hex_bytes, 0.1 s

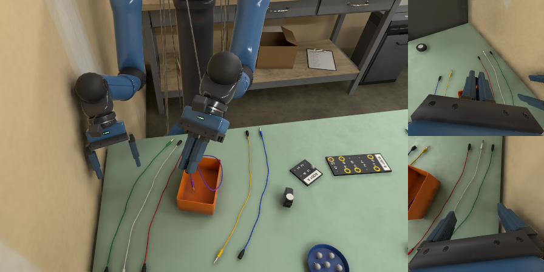R -239 598 430, 20 85 -49, -92 0 -38, 94. L -38 475 345, -36 67 -65, -85 6 52, 9. Camera 682, -1 74 67, 100 1 0

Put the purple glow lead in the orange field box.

80080080080080080000074A8668737F47BC7F8FF9
